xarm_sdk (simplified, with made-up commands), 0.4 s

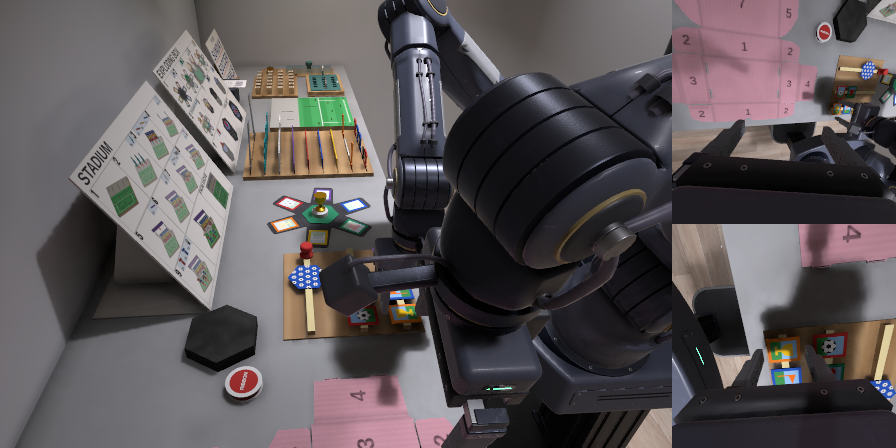R 335 77 37, 0 0 -100, 100 2 0, 59. L 383 372 254, 0 -26 -96, 0 -96 26, 110. Base. Camera 491 612 567, -6 -82 -57, -100 7 1
right.set_servo_cartesian([334.8, 76.8, 37.5, 179.9, 0.1, 91.1])
right.set_gripper_position(452)
left.set_servo_cartesian([383.4, 372.2, 253.5, 164.8, 0.2, -0.3])
left.set_gripper_position(850)
base.move(0.0, 0.0, 0.0)

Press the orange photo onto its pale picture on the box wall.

right.set_servo_cartesian([334.3, 76.1, 23.8, 180.2, -0.4, 91.5])
right.set_gripper_position(429)
base.move(0.1, -0.1, 0.0)
